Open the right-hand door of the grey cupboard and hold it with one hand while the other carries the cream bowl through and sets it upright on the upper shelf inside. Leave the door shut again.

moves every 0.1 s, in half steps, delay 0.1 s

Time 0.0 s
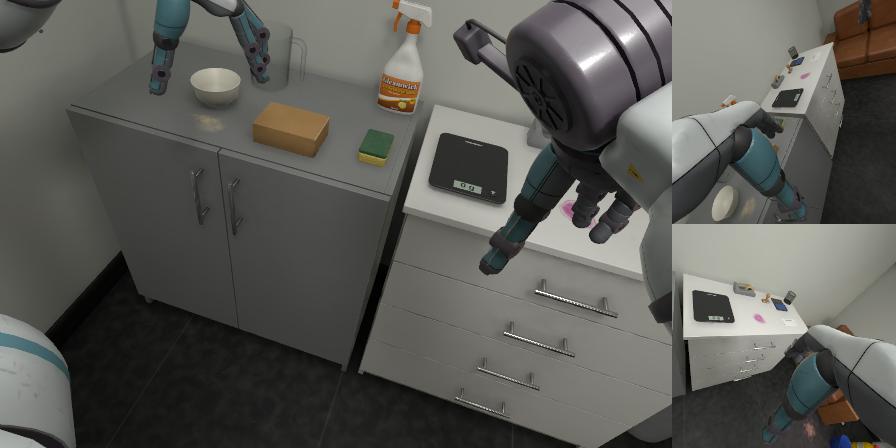C545 R566574327501600500589499546119t521486652i530630654m506630655e581544208 L467573394501600500411501455119t521514652i530370654m506370654e358594383

hold
R499502502499504502500t500503501i500497501m500496500 L499502504t500497501i500503501m500504500
R493504506498508509500t500507501i500493501m500493500 L497506513502498500500t500493501i500507501m500507500
R487506514498514515500t500510501i500490501m500490500 L495512530501496498500t500490501i500510501m500510500
R483508516497520519500t500510500i500490500m500490500 L493520547503496495500t500490500i500510500m500510500
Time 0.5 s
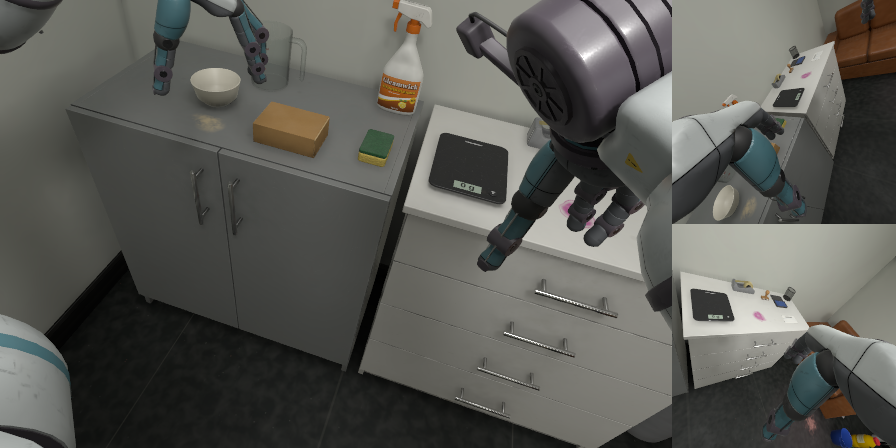C545 R565575328495600499591505541108t521494653i530621655m506623654e581544211 L467574396501600501412502453108t522506653i530379655m506377654e357595382

R479512522496526524500t500510500i500491500m500489500 L492528566504494493500t500490500i500509500m500511500
R471516526494528526500t500510500i500490500m500489500 L488536583508492490500t500490500i500510500m500511500
R468518530495528528500t500511500i500490500m500489500 L486542594508490490500t500490500i500510500m500511500e461514468
R464520531495528528500t500511500i500490500m500490500e489506546 L483544599510490489500t500489500i500510500m500510500e461512468
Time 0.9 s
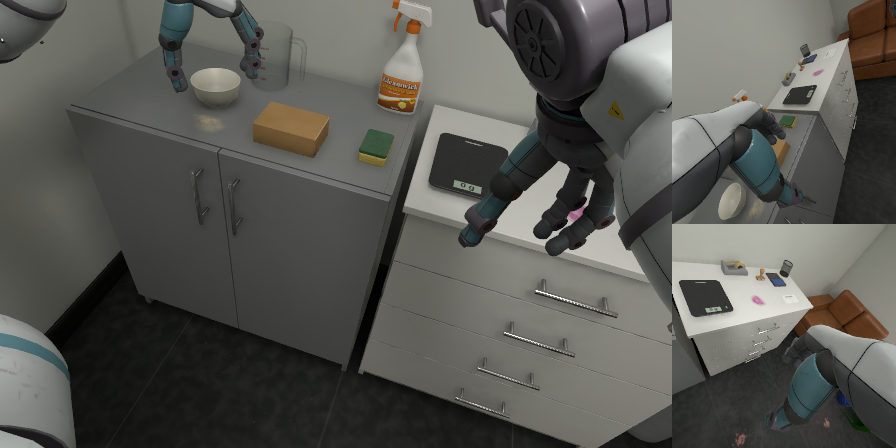C545 R558578333477597499595523522081t521507653i530608655m506609654e579546221 L465580413507600505414509449081t522493653i530392655m506391654e350598377

R463524532495528528500t500511500i500490500m500490500e482488537 L481544597510490489500t500489500i500510500m500510500e466512469
R464526531495530528500t500510500i500490500m500490500e482490537 L476544596510490489500t500490500i500510500m500511500e469516473
R463526534497530528500t500510500i500489500m500489500 L472546595510490489500t500490500i500511500m500511500e469514473
R461530534497528528500t500509500i500489500m500489500 L468548594510490489500t500491500i500511500m500511500
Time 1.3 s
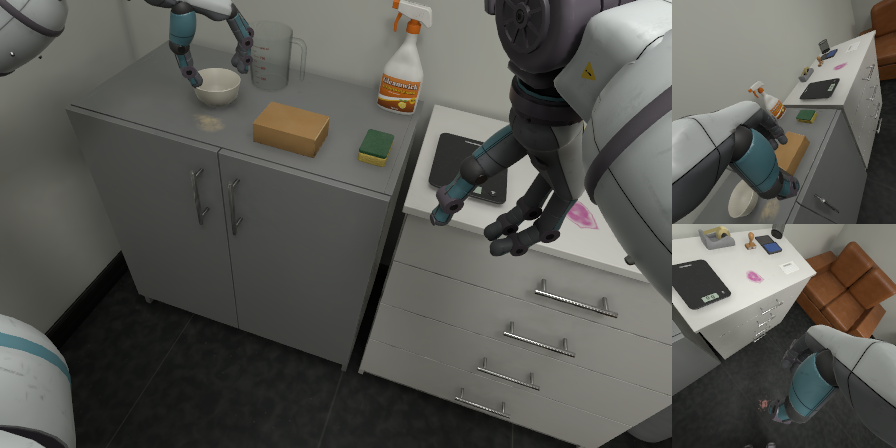C545 R550583340457590503590543501055t521520653i530595655m506595655e576545229 L460590433513598511419517444055t522480653i530405655m506405654e344600372

R463530534495528528500t500509500i500489500m500489500 L463550592509490487500t500491500i500511500m500510500
R461532534495528528500t500509500i500494500m500495500 L458550589509490487500t500491500i500506500m500505500
R459532535495530528500t500508500i500494500m500495500 L451552586510490489500t500496500i500502500m500501500e472516470
R457536535495530528500t500503500m500496500 L448552583510488489500t500494498i500508498m500504499
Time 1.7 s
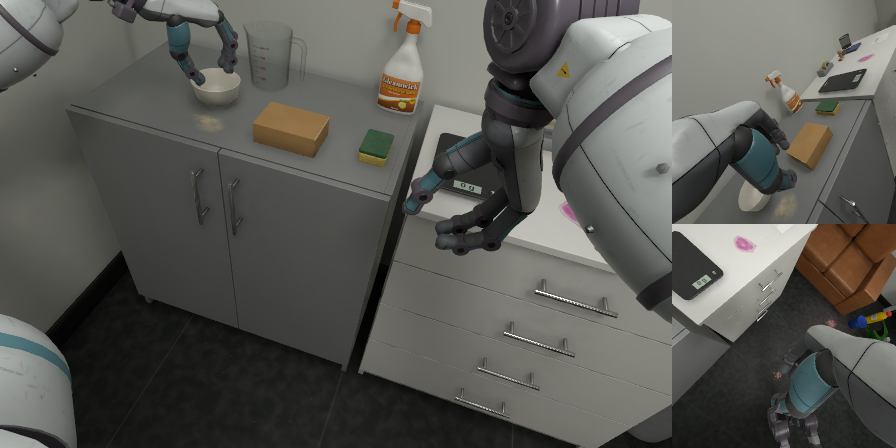C545 R541589348441580510578560481034t521531653i530585655m506586655e576552237 L452600452520596518425527440036t522470653i530414655m506414655e339604367

R459536535497528530500t500499500m500499500 L446552581510488489500t499500500i500502500m500502500
R459540535497528530500t500505499i500496499m500498499 L445552579510490489500t500501500m499500500
R458540537495528528500t500502500i500500499m500499500 L445552577510490489500t501492499i500504499m500502499e485518479
R456542538495530528500i500501500 L445552577510490489500t500499500i500499500m500501500e487516482
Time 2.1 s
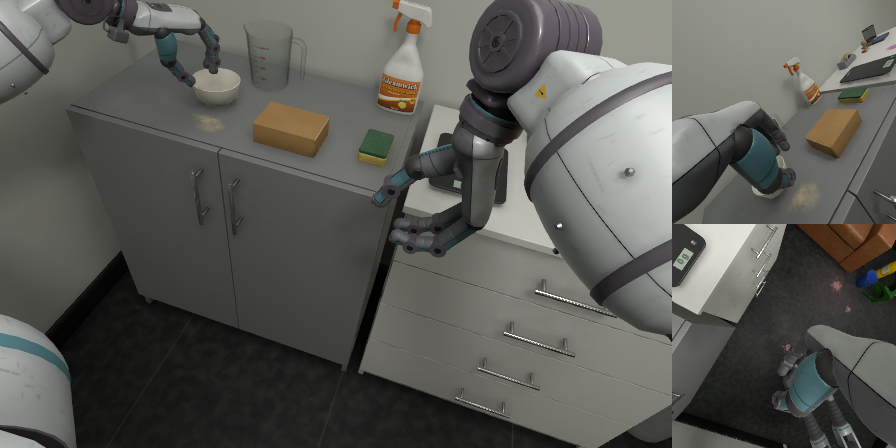C545 R531597356429567522559573465027t522534653i530580654m506582654e576562244 L441610469525593525432536436030t522468653i530418654m505416654e336608362

R454542538495530528500 L447548571508490492500t500499500i500501500e493514489
R455546536495528530500 L456542562508492492500t499503501i500497501e499520494
R456546538497528530500 L467532549506494492500e499512496
R454548538497530528500 L473526540505494495500e499510496
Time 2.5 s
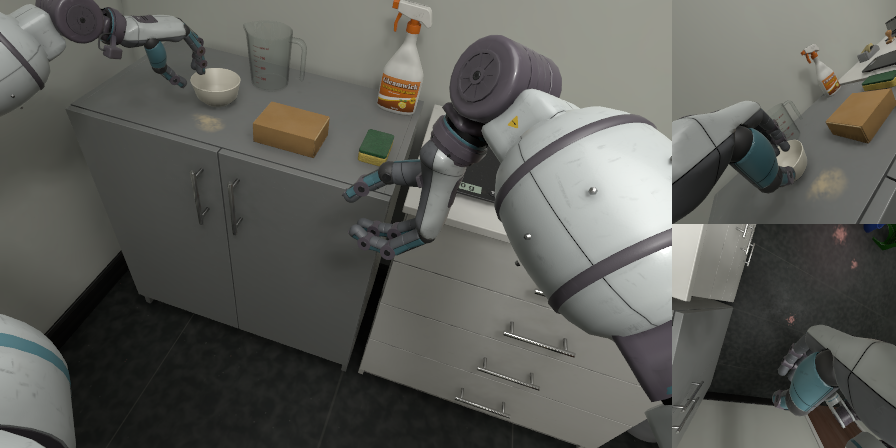C545 R521605364423553535533581452029t521533653i530582655m506582655e576573248 L432619483530590531438543435030t521468653i530417655m506417654e335611361

R452548539495530528500 L478518528503496497500
R450550539495528530500 L486512518504496499500
R450554541497528530500 L492508510502498500500
R450554541497528528500
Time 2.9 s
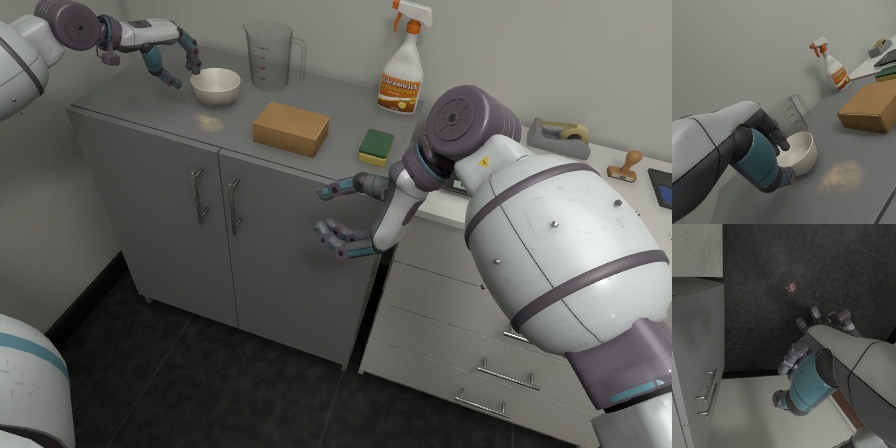C545 R512614372422540548509584446029t521533653i530582655m506582655e576582251 L429622487530589533440545434030t521468653i530417655m506417654e335612361

R448554542495530528500e495560512
R446554542495530528500 L500498500
R449558543497530528500e489582513
R447560544497530528500
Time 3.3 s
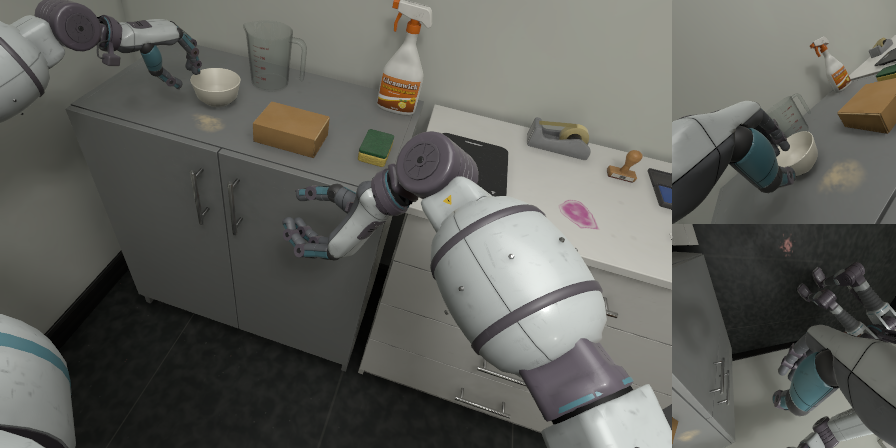C545 R500626383428525565477580444029t521533653i530582655m506582655e574600255 L429622487530589533440545434030t521468653i530417655m506417654e335612361

R445560544497530530500
R445560544497530530500
R444562547497528528500
R442564547497528528500
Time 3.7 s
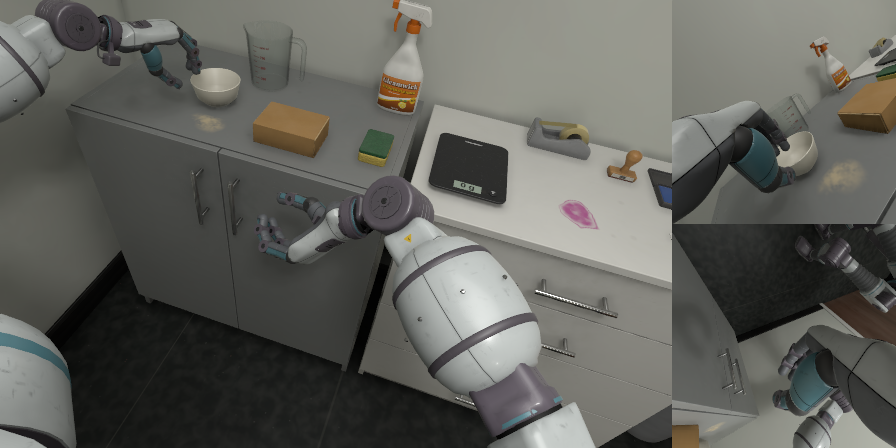C545 R489638393439513578450570449029t521533653i530582655m506582655e569616258 L429622487530589533440545434030t521468653i530417655m506417654e335613361

R442566549497530528500
R444568549495530528500
R440568550495530528500
R440568550497530528500
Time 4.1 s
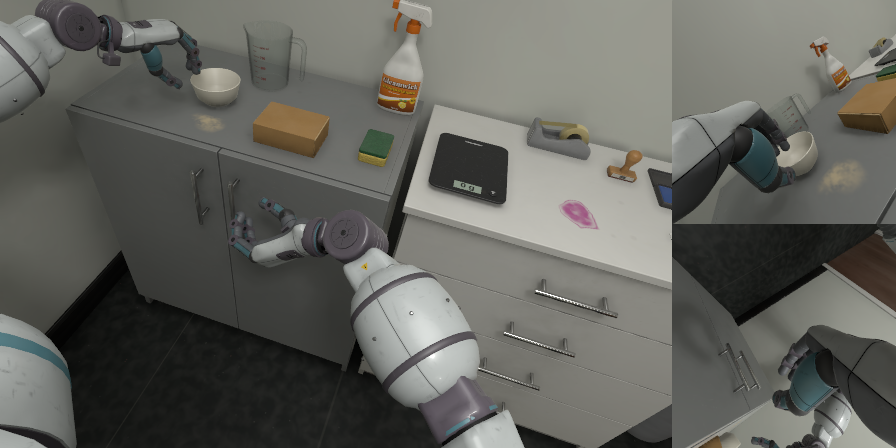C545 R478652404455506589427556460029t521533653i530582655m506582655e561631263 L429622487530589533440545434030t521468653i530417655m506417654e335613361

R440568550497530528500
R444566549497530528500
R449558543497530528500
R454552538497530528500
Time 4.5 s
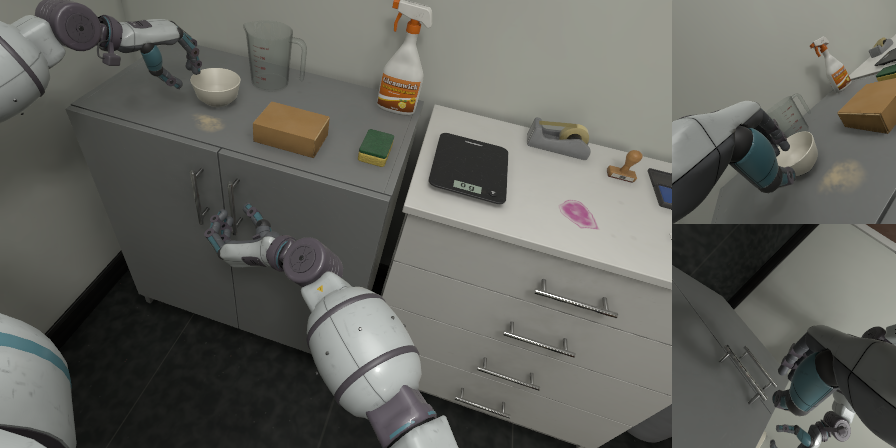C545 R467665415474501597411538476029t521533653i530582655m506582655e549646267 L429622487530589533440545434030t521468653i530417655m506417654e336613361

R463544532496530526500
R467538527496526524500
R478526518497522519500
R482518513498516515500
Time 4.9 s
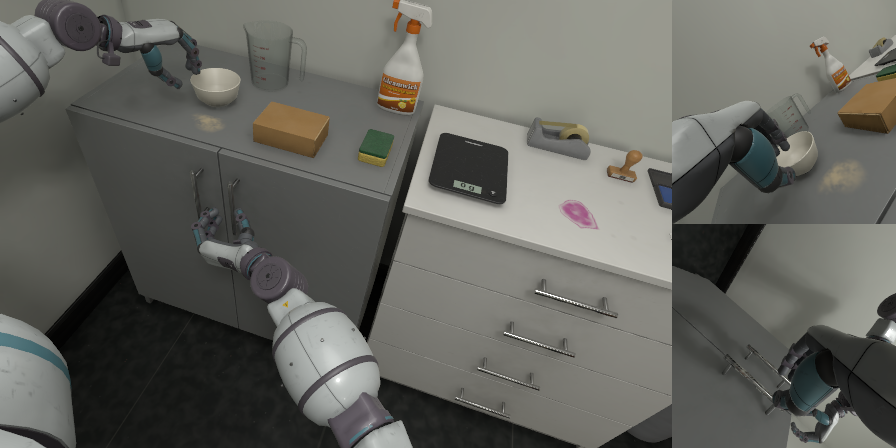C545 R461673421492501600403521492029t521533653i530582655m506582655e541653269 L429622487530589533440545434030t521468653i530417655m506417654e336613361

R493510506
R496506501500504502500
R500502500500502500500
R500500500
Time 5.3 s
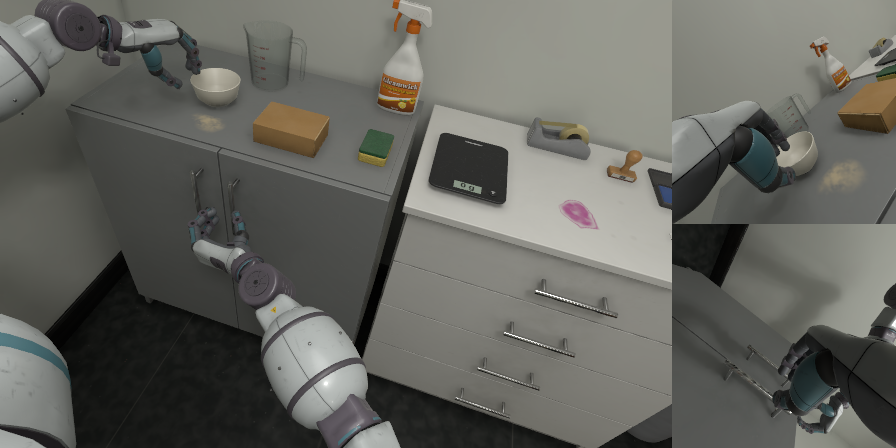C545 R460674422497501600402518497029t521533653i530582655m506582655e539654269 L429622487530589533440545434030t521468653i530417655m506417654e335613361

hold
R500500502 L502506501
R501502504500502502500 L505514505
R500506510499506506500 L512528514
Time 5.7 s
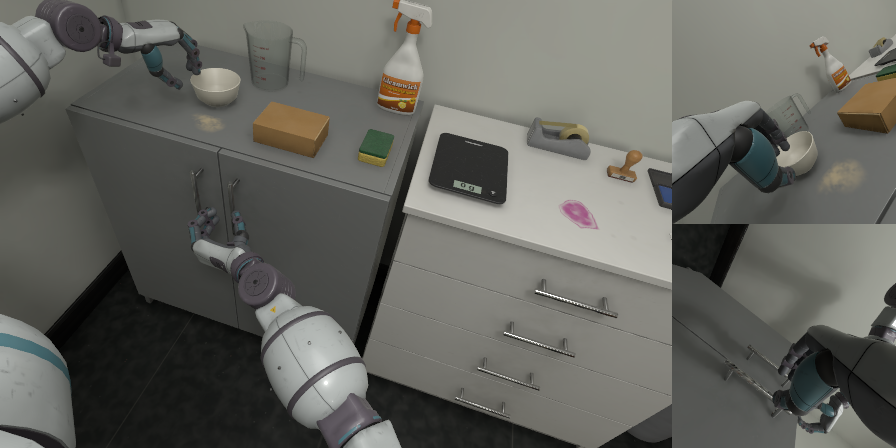C545 R460674422497501600402517497029t521533653i530582655m506582655e539654269 L429623488530589533440545434030t521468653i530417655m506417654e336613361

R500508516499510511500 L517544520
R500510525497514513500 L520552522
R501514531498516515500 L517550520
R504514540498518515500 L512538516e509496510
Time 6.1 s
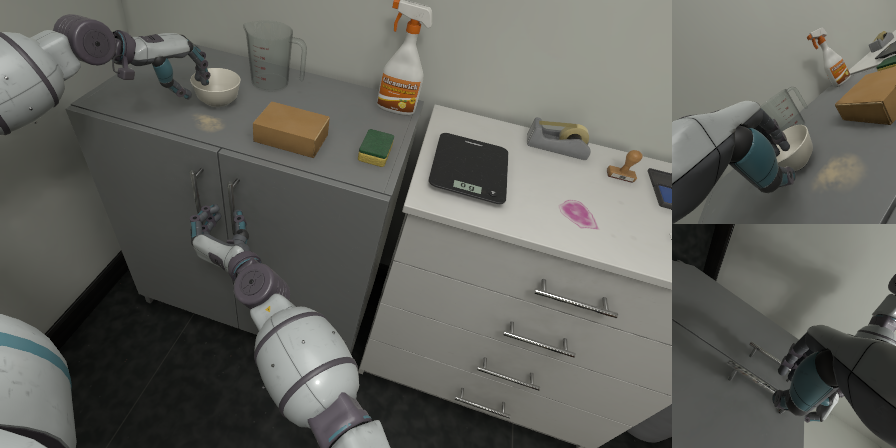C545 R461676427506503600401508506029t521533653i530582655m506582655e534658271 L433633492530589533440545434030t521468653i530417655m506417654e338613364

R503512545498516515500 L509524510
R503504545499512511500 L505512505
R503506538499506506500
R503502530 L500500500
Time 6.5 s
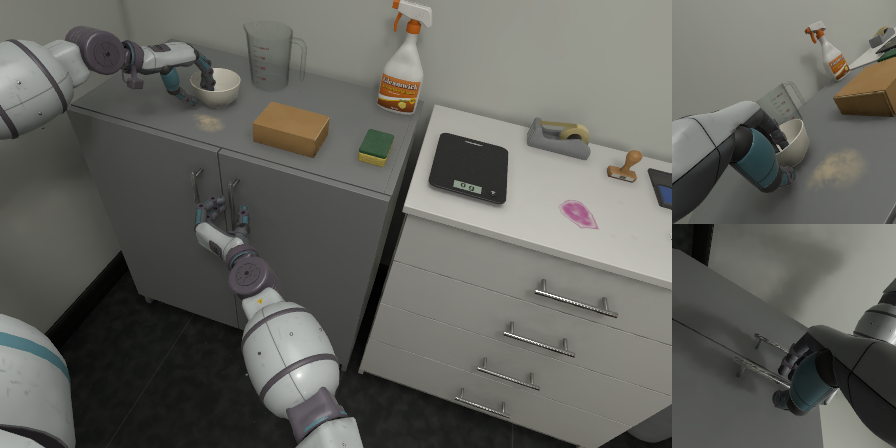C545 R462678436514505599401501514029t521533653i530582655m506582655e522663274 L434636493530589533440545434030t521468653i530417655m506417654e339613365

R503502520
R503500512500502500500
R501500504
hold
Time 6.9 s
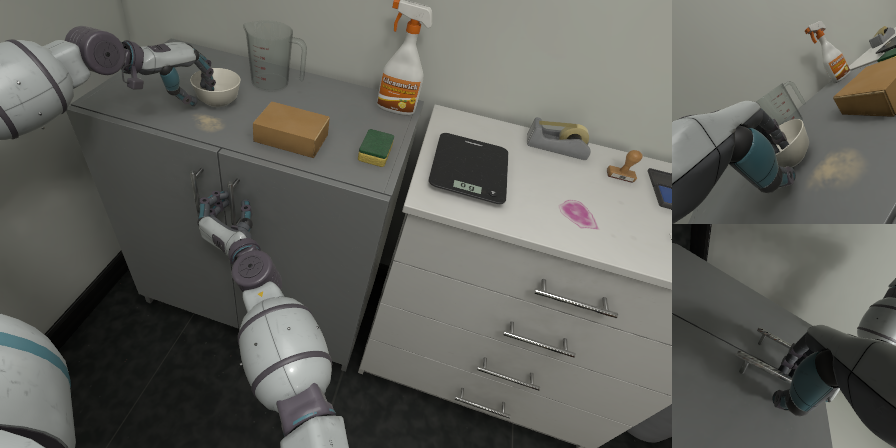C545 R462678439514505599401500514029t521533653i530582655m506582655e518664275 L434636493530589533440545434030t521468653i530417655m506417654e339613365

hold
Ri500499500 Lt500499500i500502500
Rt500504500i500495500m500496500 Lt500495500i500505500m500503500
Rt500505500i500494500m500495500 Lt500494500i500506500m500505500
Rt500505500i500494500m500495500 Lt500495500i500506500
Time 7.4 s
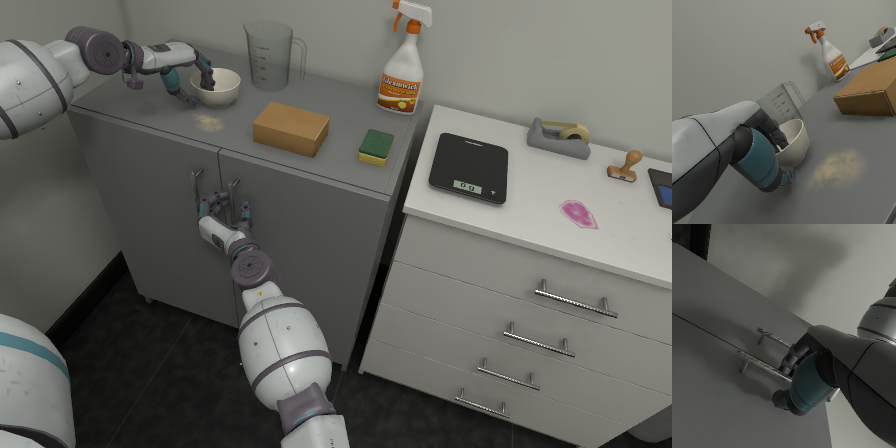C545 R462678438515505599401500515024t522535653i530579655m506580655e519664275 L434636493530589533440545434025t521465653i530420655m506418654e339613365

Rt500505500i500494500m500495500 Lt500496500i500506500m500505500
Rt500505500i500494500m500495500 Lt500496500i500507500m500505500
Rt500505500i500494500m500495500 Lt500496500i500507499m500505500
Rt500505500i500494500m500495500 Lt500496500i500507499m500505500
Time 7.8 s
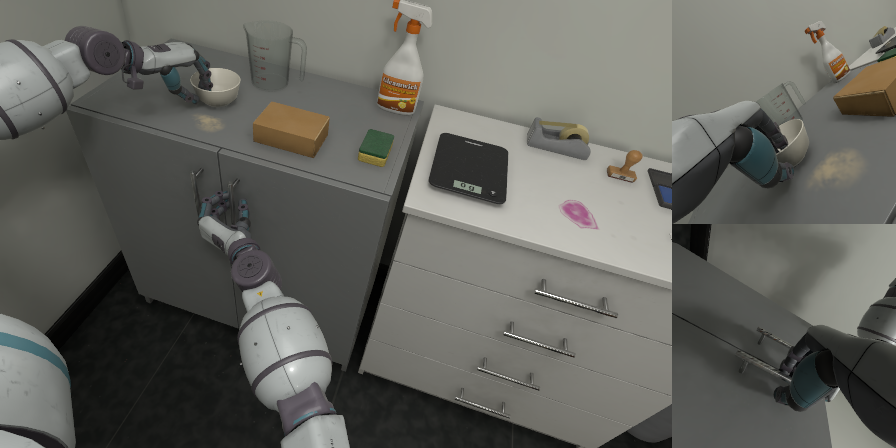C545 R462678438515505599401500515011t522542653i530572655m506573655e519664275 L434636493530589533440545434012t521459653i530428655m506425654e339613365

Rt500505500i500494500m500495500 Lt500495500i500506500m500505500
Rt500505500m500495500 Lt500495500m500505500
Rt500505500m500495500 Lt500495500m500505500
Rt500501500i500496499m500499500 Lt500493498i500505498m500502499
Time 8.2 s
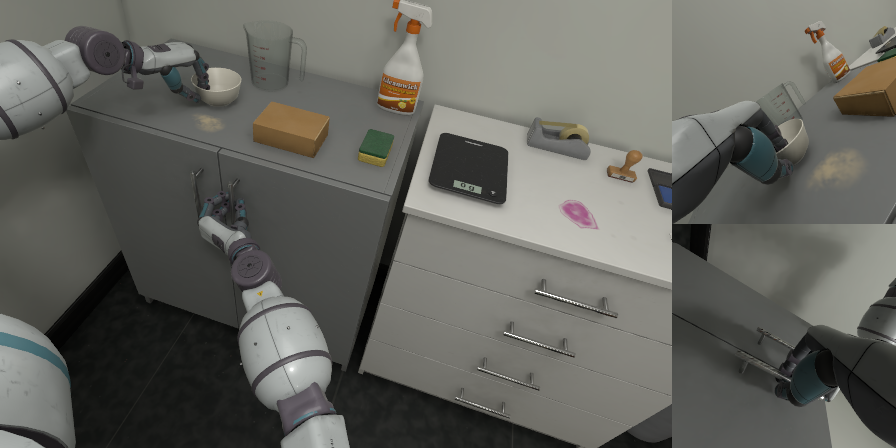C545 R462678438514505599401500514000t522548653i530567656m506567655e518664275 L434636493530589533440545434003t522455654i530434655m506430655e339613365

Rt500509496i500490496m500498498 Lt502481493i499513494m500504497
Rt502520491i499483493m500495496 Lt503471487i499521490m501508495
Rt504530486i499477489m501491495 Lt504470486i499521490m501509495
Lt504470487i499522490m501510496
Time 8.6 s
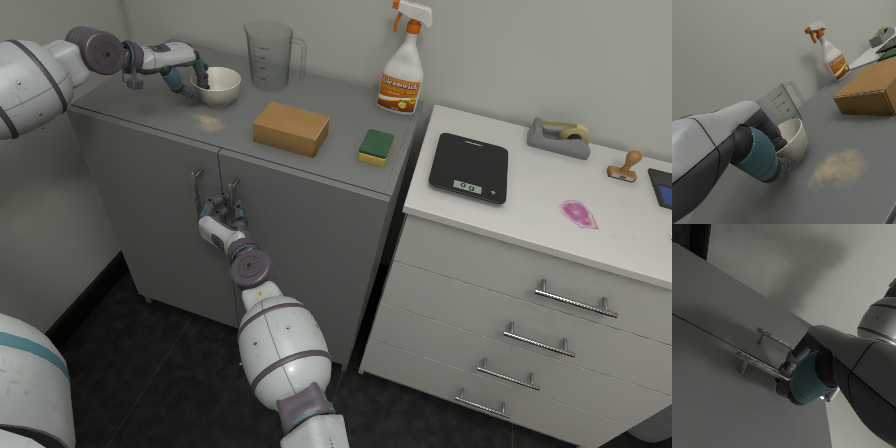C545 R462678439515505599401500515000t521551652i530565655m506563652e518664275 L434636493530589533440545434000t521452653i529435654m506431654e339613365

Rt504527488 L502498500
Ri501478490m500496498 Lm500510495
hold
R502498500
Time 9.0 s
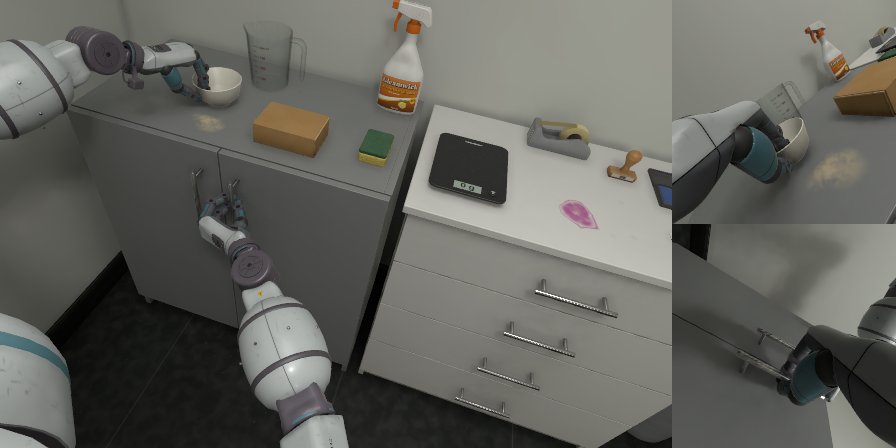C545 R462679439515505599401500515000t521552652i528564654m507561651e518664275 L435636493530589533440545434000t522453653i533437654m506431654e339613365

hold
R501500496500498500500
R500500490 L502498500
R499500478500494500500
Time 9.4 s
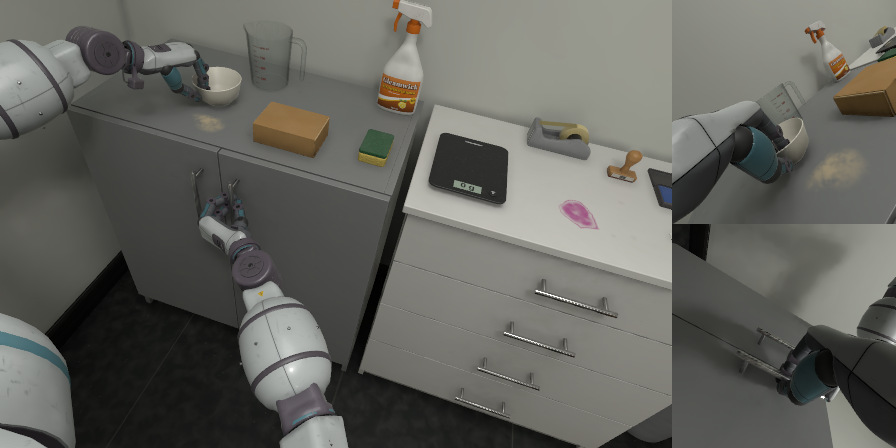C545 R462679438514505599401500514000t521552652i529564655m507561651e518664275 L435636493530589533440545434000t522453653i533437654m506431654e339613365

R498498466500490498500
R498498449500488498500 L500494498
R497498437500484500500 L499488496
R499498422502478500500 L499476496
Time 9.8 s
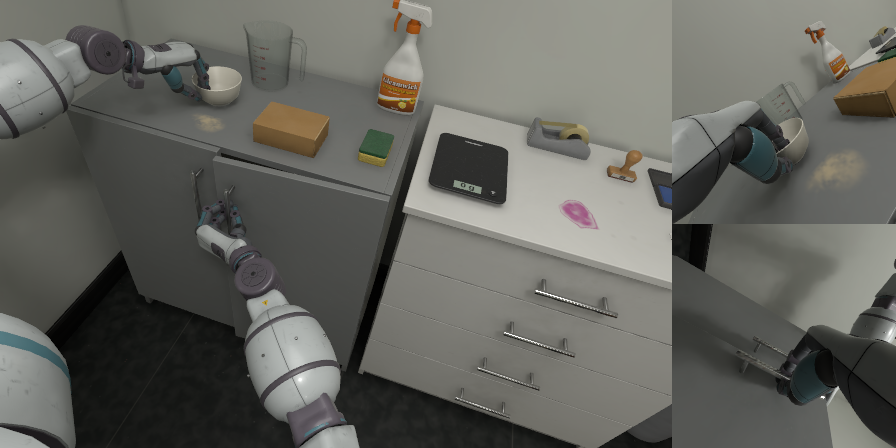C545 R460679429506506600400500506000t521552652i529564655m507561651e526665269 L435635493530589533440545434000t522453653i533437654m506431654e339613365

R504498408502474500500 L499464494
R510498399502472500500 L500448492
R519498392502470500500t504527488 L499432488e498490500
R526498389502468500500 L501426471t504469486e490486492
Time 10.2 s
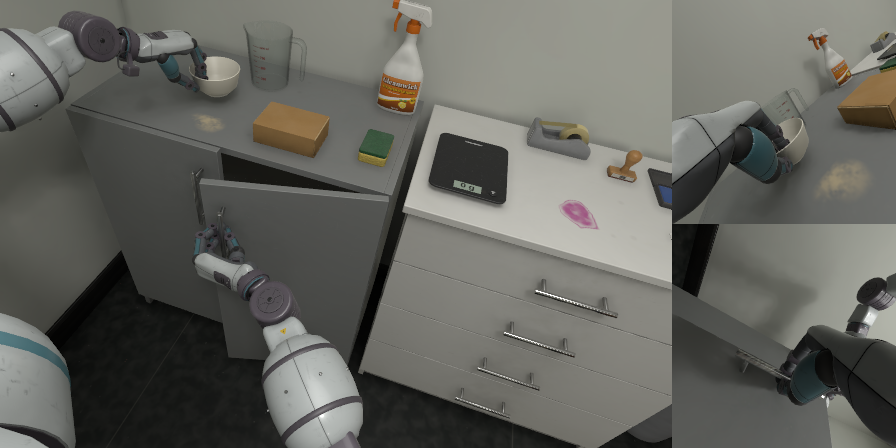C545 R460679409486505599401500486000t521552652i529565655m507561651e537671255 L434625492530589533440545434000t522453653i533437654m506431654e339612365

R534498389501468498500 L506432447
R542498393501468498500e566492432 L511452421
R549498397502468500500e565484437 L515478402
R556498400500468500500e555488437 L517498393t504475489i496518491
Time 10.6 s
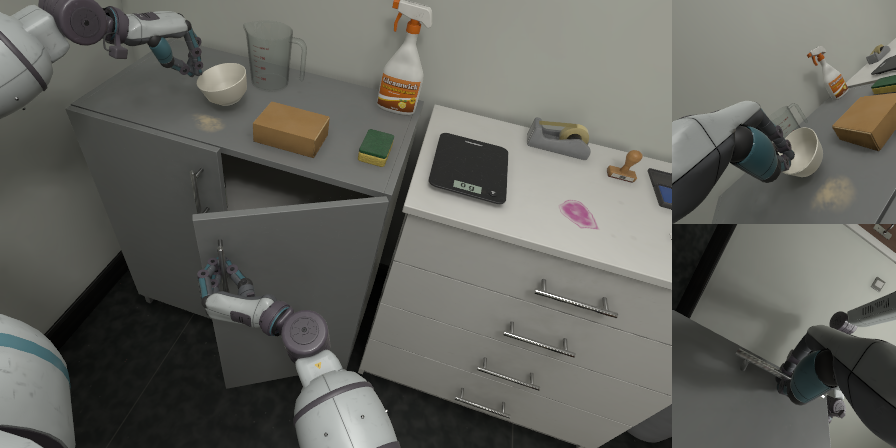C545 R466679386465505594406500465000t521553651i529565655m507561651e549671240 L436615477530589534440545434000t521446650i533439654m506437651e333612359

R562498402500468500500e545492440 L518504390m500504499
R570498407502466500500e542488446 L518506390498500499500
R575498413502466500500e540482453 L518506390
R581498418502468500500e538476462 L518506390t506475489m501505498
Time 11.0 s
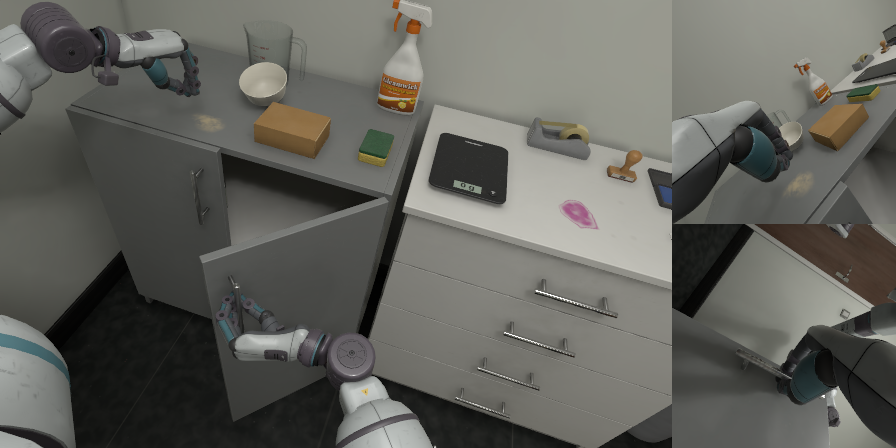C545 R478679365445506583417500445000t521553651i529565655m507561651e558669228 L439616454530589534441546434000t519447651i529437654m506438652e326615347

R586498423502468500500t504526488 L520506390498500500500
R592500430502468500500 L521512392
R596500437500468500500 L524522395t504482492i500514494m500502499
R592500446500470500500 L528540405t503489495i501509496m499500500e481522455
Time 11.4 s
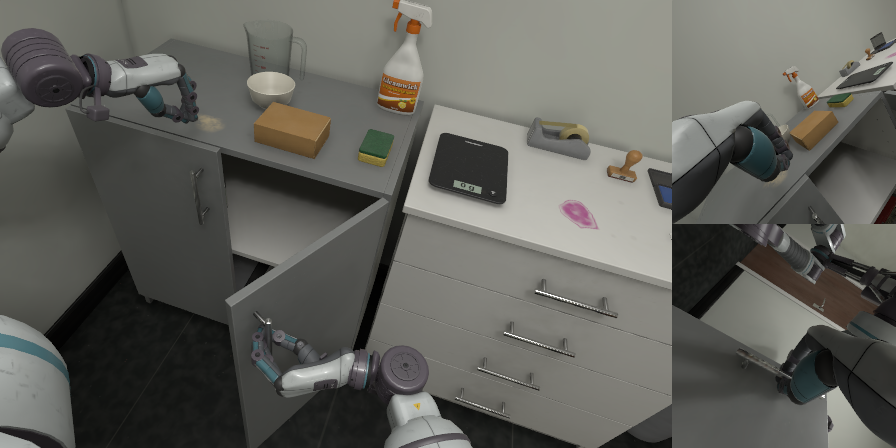C545 R494678349428505569431499428000t521553651i529566655m507561651e565664222 L443618432530589535441546433000t519447651i530437654m506438652e321619337

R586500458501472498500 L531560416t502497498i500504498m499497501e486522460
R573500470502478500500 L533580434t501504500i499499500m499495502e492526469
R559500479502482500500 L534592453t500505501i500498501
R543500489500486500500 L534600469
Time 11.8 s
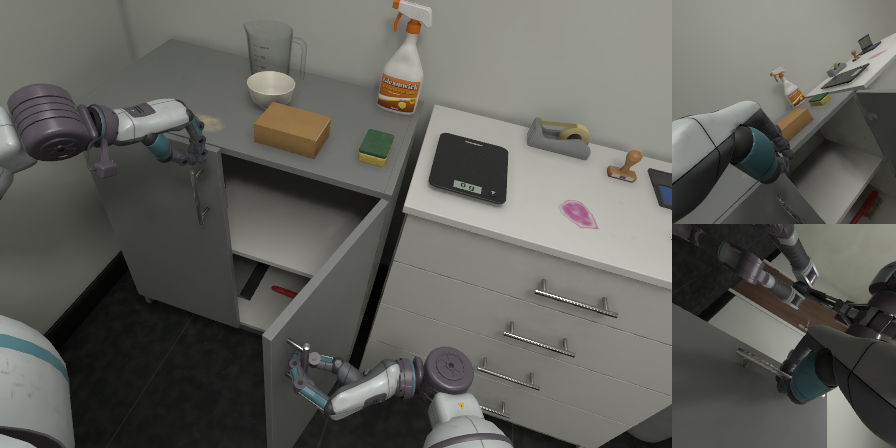C545 R509678340418505557443500418000t521554651i529566655m507561651e568659223 L450633417530589534441545433000t519450651i531436654m505433654e319625330

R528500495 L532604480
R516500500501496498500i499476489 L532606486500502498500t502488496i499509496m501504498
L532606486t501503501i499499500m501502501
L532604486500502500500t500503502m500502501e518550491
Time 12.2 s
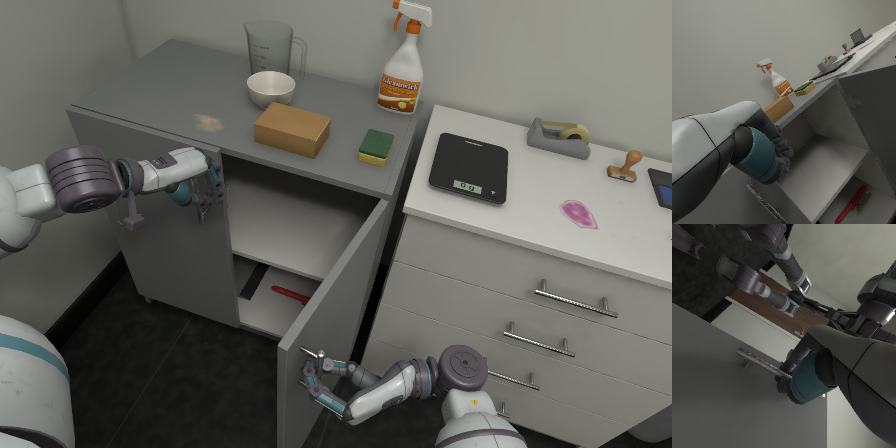C545 R512678339416505554446500416000t522554651i532566655m507561651e569657224 L457655414531589534441546434000t520449651i531437654m506435653e323637327

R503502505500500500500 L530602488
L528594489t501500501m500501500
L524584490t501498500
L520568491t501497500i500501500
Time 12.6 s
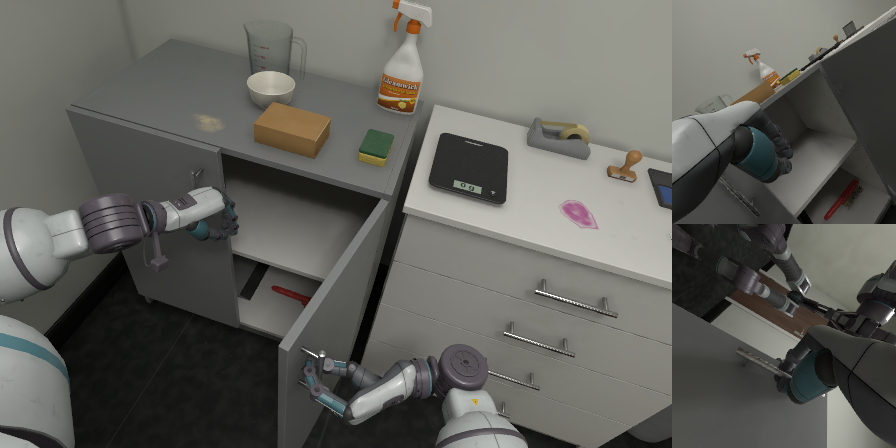C545 R512678339416506554446499416000t522554651i532565655m507561651e569657224 L463674411530589534440546434000t520452653i531434655m506435654e327649325

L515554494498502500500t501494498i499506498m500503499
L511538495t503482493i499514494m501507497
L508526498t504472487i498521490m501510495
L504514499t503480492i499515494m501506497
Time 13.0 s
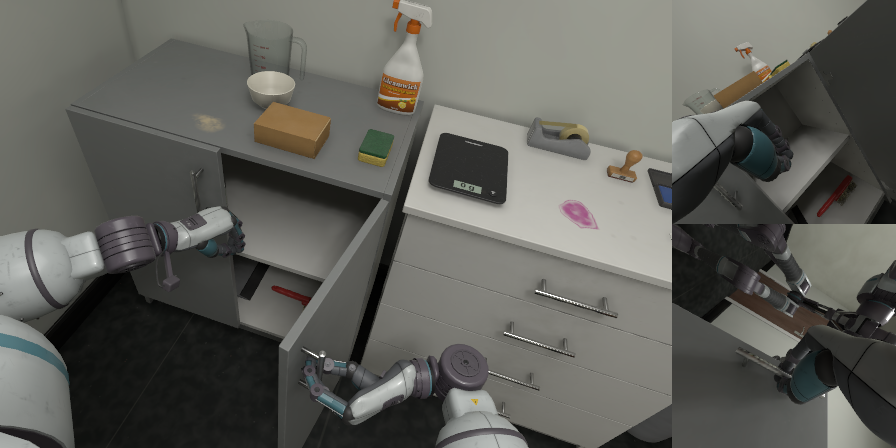C545 R512678339416506554446499416000t522555651i532565655m507561651e569657224 L465683410530589534440545434000t521447651i531437654m506439653e330654323

Lt502489495i499509496m500502498
Lt501496498i498504498m499500500
Lt500503500i499499500m499497501
Lt500503500i500499500m500498501
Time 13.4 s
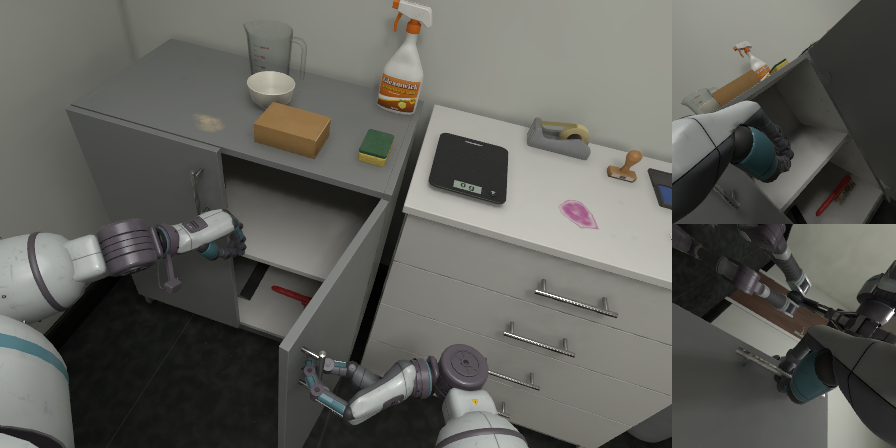C545 R512678339416506554446499416000t522555651i532565655m507561651e569657224 L465684410530589533440545434000t520449651i531436654m505438653e330654323

L499496502t500504501i500497501m500496501
L495488503t500510501i501490501m500490501
L487472507t500515501i499481501m500483501
L480454509t500514501i499483500m500485500
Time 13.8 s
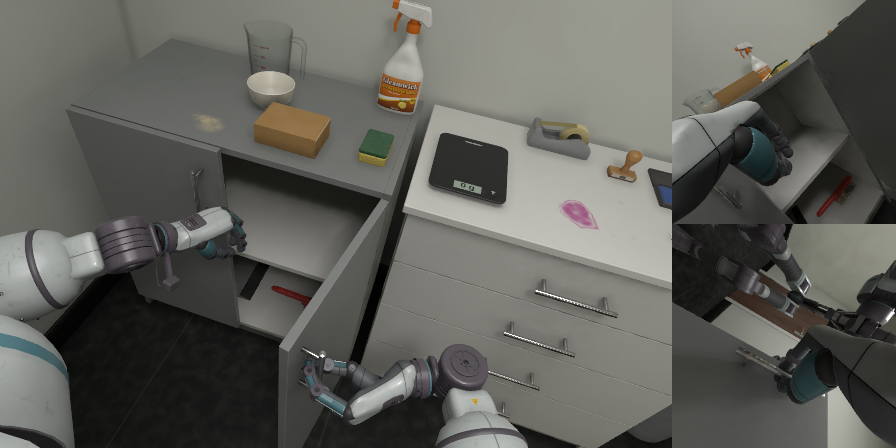C545 R512678339416505554446499416000t522555651i532565655m507561651e569657224 L464681411530589533440545434013t520460652i532426655m505427655e329652324

L471434515m500490500
L463418517500502500500t501504500e464422511
L457406519t501501500e461412508
L456402521i500501500e464412505
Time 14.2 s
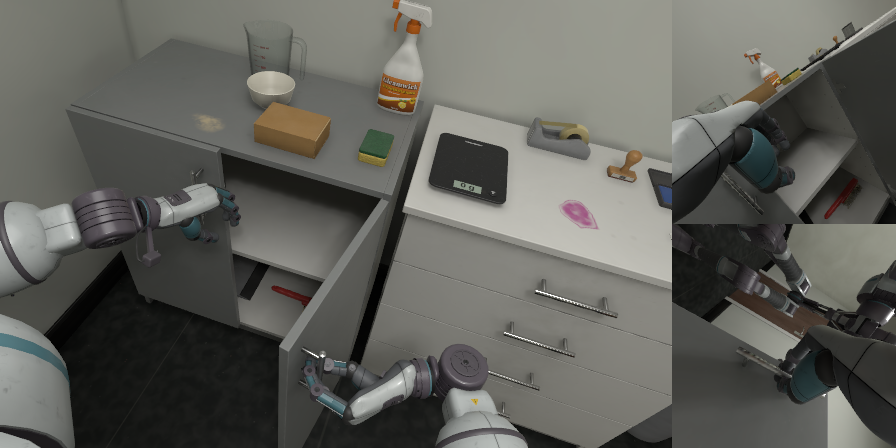C545 R512678339416505554446499416000t522555651i532565655m507561651e569657224 L457664414531589533439545435031t521468653i530416655m505417655e322637325

L456400523i499501500
L456400523500502500500t500499500
L456402523
L458402529
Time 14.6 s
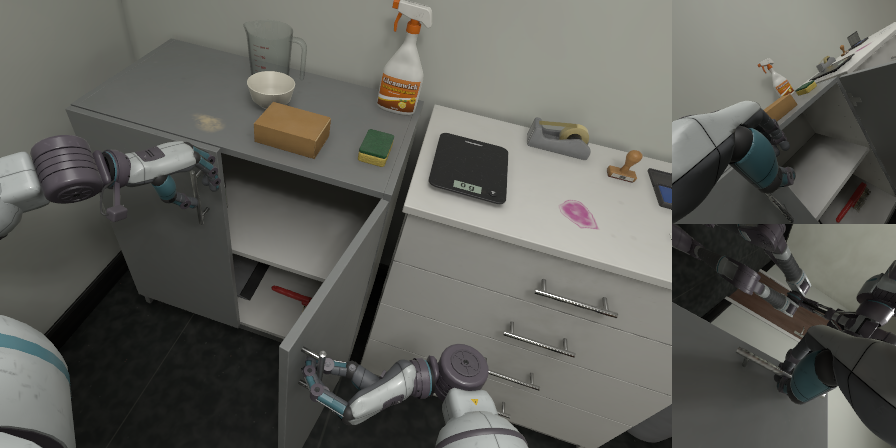C545 R512678339416505554446499416000t522555651i532565655m507561651e569657224 L447643418531589532438545435030t521468653i530416655m505417655e316620325

L465406542
L473410556500502500500
L485424574
L497438589502502500500e524462562
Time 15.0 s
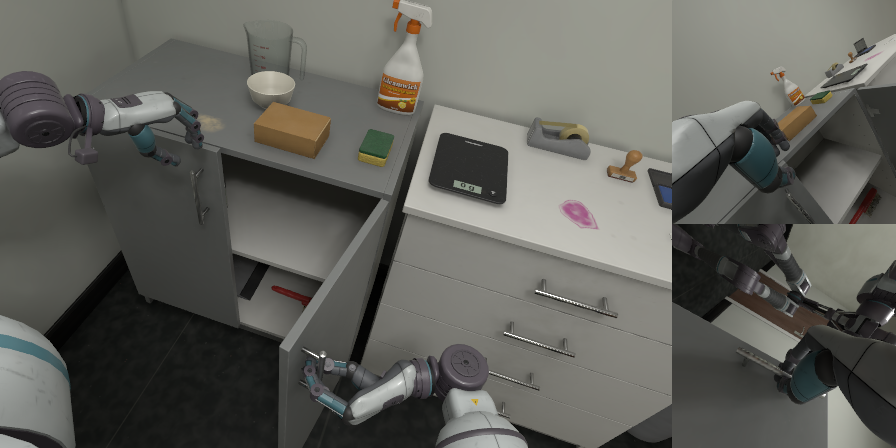C545 R512678339416505554446500416000t522555651i532565655m507561651e569657224 L442624428532589532438545436030t521467653i530416655m505417655e316609330

L514458599
L526476605
L535492607500500502500
L539502608e549484583
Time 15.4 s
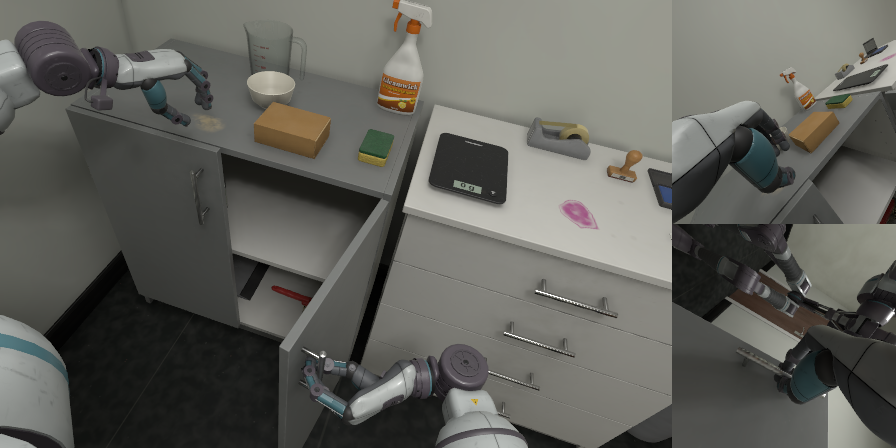C545 R512678339416506554446500416000t522555651i532565655m507561651e569657224 L446617449532589531437545437030t521467653i530416655m505417655e324604347

L541508607502502500500e555484581
L540510605e556488575
L540508605e562490575
L540508603502500501500e563488571
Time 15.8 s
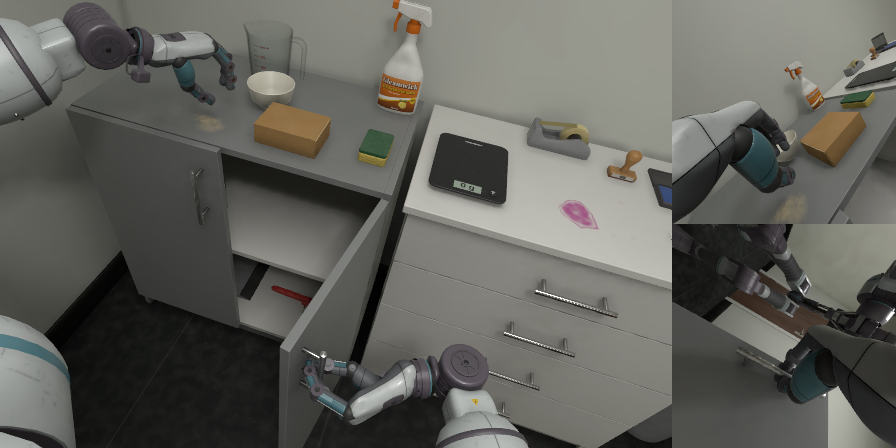C545 R512678339416506554446500416000t522555651i532565655m507561651e569658224 L454618471533589531436545438030t521467653i530416655m505417655e336601363

L540514597e564488567
L538526586e557492556
L533542568e548494544
L529552551e537494532
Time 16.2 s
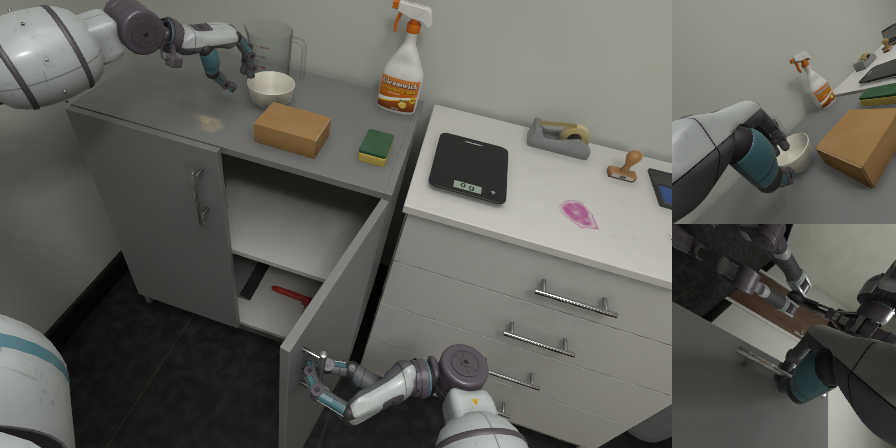C545 R512678339416506554446500416000t522555651i532565655m507561651e569657224 L461621487533589530435545438030t521467653i530416655m505417655e346599373

L523556534
L518554522
Rm500495498 L514544515
L513536511
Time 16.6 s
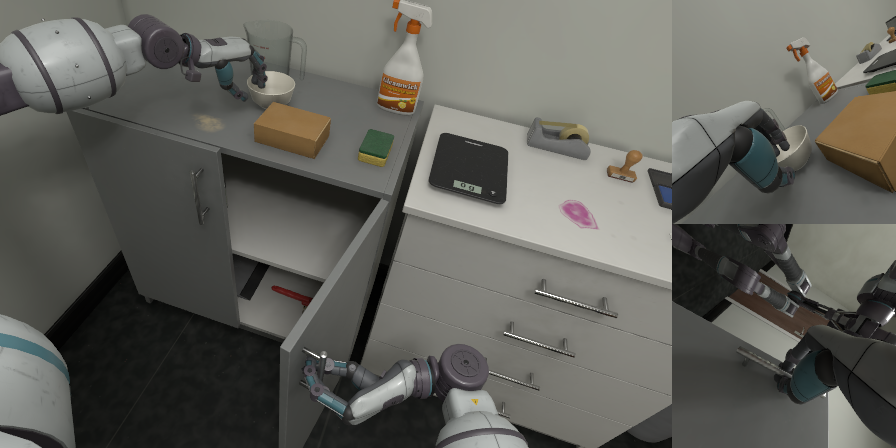C545 R512678339416506554446500416000t522555651i532565655m506561652e569657224 L467632494533589531436545438030t521467653i530416655m505417655e353598379

L508526508
L503518505
L503508503
hold
